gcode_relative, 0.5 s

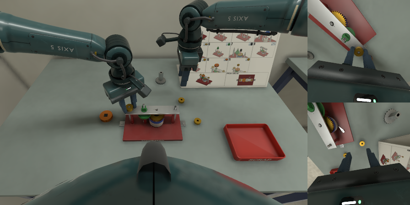R 525 -106 154, 0 0 -100, 100 1 0, 46. L 423 85 112, 0 0 -100, -57 82 0, 26. Base. Head 0 50. Camera 106 0 511, 64 0 -76, 0 -100 0

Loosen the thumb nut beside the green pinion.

T2 G91 G1 X-0.3 Y0.7 Z0.3 A0.0 B0.0 C63.9 S16.2
